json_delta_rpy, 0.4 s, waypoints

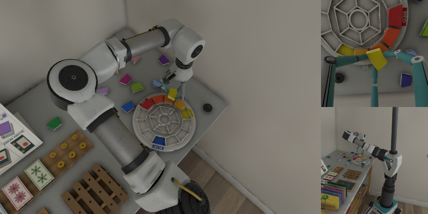R -72 -627 73, 1 -1 -100, -7 -100 1, 39, tips 0 -23 198, 28 14 200, -19 12 199. Base. Camera 178 -226 818, -20 -42 -88, -95 30 7

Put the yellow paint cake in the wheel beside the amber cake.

{"arm": {"position": {"x": -34.0, "y": 73.2, "z": -8.8}, "rotation": {"roll": 0.7, "pitch": 0.1, "yaw": 29.6}, "grip": 0.14, "thumb": {"thumb_x": 0.0, "thumb_y": 3.2, "thumb_z": -0.5}, "index": {"index_x": -8.5, "index_y": -3.8, "index_z": -1.6}, "middle": {"middle_x": 4.2, "middle_y": 0.1, "middle_z": -0.6}}, "base": {"forward": 0.1, "left": -0.1, "turn_left": 0.0}}
